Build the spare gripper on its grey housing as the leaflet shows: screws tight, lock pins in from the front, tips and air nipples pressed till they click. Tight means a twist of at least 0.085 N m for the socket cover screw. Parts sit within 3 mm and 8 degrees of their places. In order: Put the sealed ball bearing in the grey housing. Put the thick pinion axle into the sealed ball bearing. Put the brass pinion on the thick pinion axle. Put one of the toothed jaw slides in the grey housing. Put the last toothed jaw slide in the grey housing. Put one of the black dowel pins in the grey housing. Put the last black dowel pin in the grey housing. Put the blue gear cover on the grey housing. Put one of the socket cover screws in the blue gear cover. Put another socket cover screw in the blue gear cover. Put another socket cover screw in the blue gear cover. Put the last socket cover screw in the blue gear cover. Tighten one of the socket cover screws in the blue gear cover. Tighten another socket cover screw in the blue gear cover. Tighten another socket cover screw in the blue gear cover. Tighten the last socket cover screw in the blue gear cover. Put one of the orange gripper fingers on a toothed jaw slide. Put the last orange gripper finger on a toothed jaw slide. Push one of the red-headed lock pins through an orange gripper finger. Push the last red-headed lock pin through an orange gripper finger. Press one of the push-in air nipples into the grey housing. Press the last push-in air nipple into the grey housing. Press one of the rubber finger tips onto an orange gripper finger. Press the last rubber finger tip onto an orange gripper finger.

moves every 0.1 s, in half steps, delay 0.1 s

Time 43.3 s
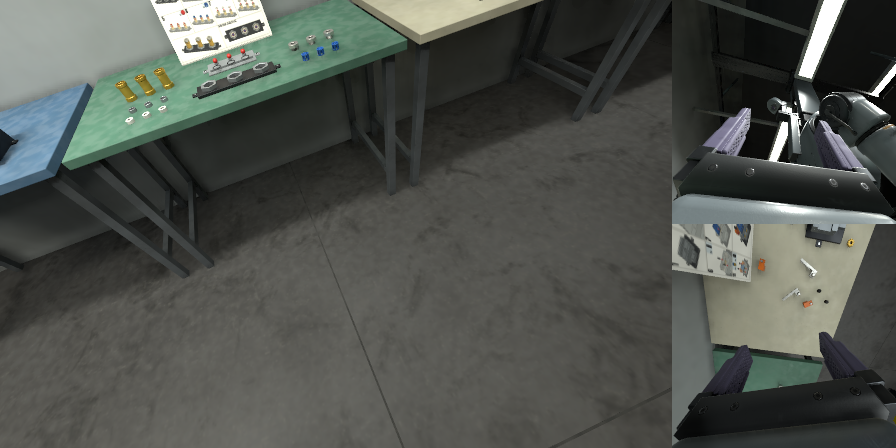C553 R599505627500600500563500423094e652412586 L484477506521402502526504404090e519519442

B444500499
B451500499
B460500500
B470500500
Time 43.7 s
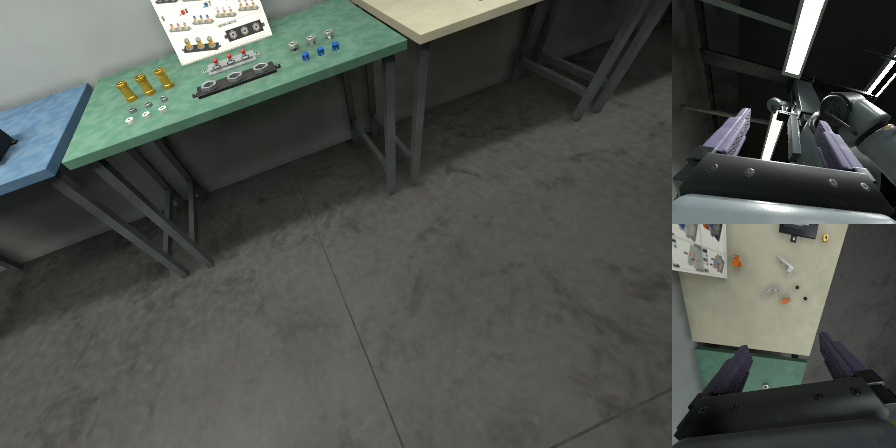C553 R608506604500600500563500422094e661412562 L492477484521402502526503404090e528519418

B482500500
B493499500
B500493500
B501483500
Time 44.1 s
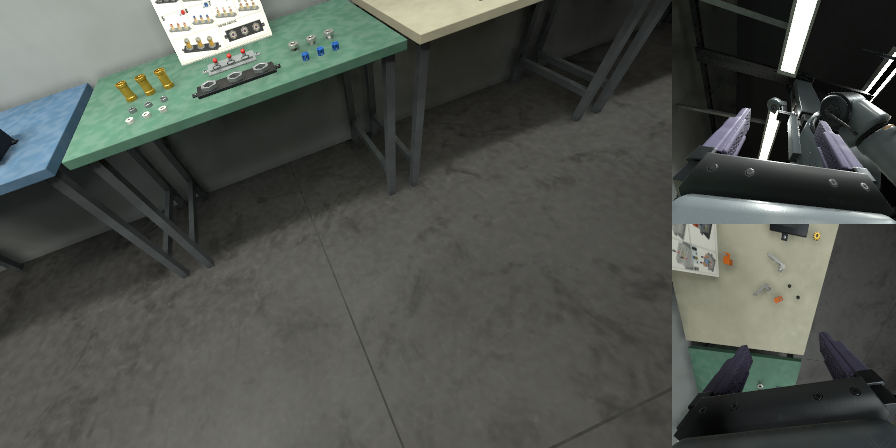C553 R610506598500600500563500422094e664412554 L494477478521402502526503404090e531519409

B500472500
L504502500500500500500 B500462500
L502500500 B500453499
B499445499
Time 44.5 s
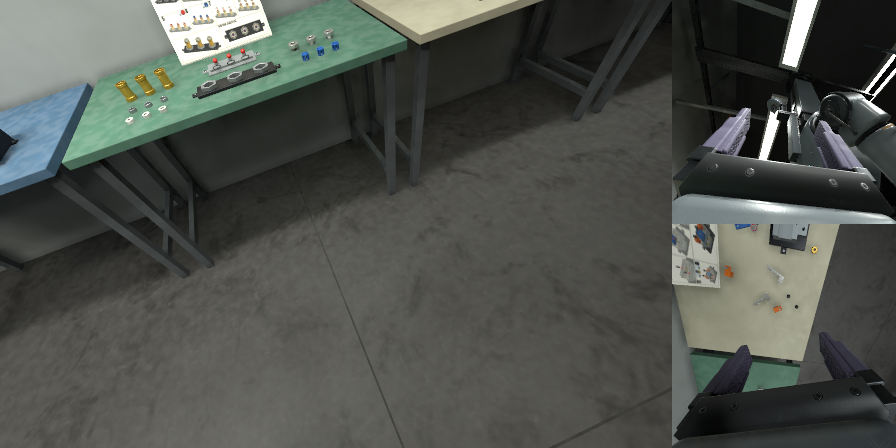C553 R623506603500600500563500422094e674412558 L507477483522402502526504404090e541519414

B499440500
B500436500
B500435499
B500435499
